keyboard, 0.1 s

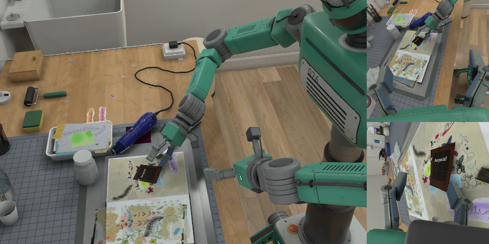R -145 1038 1023, -57 53 -63, 36 85 39, 70. L 72 758 740, -40 51 76, 88 -2 48, 116. Base. Camera 1851, -3 65 76, 100 5 0

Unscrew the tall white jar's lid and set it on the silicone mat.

R> d5 r1 w5
